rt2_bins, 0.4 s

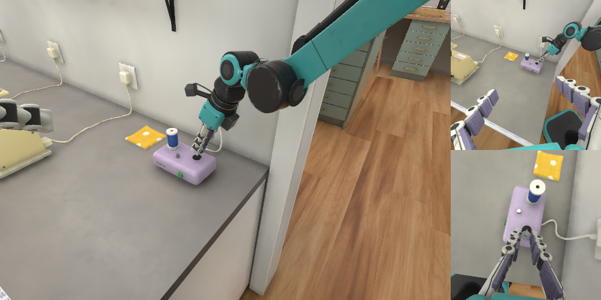R 650 188 837, 30 29 -91, 70 -71 0, 19. L 367 442 1084, 73 -35 -58, -26 -94 24, 116. Camera 75 251 1246, 79 -18 -59, -20 -98 3

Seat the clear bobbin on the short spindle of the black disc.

0 133 131 120 128 128 128 255 128 128 128 128 128 128 0
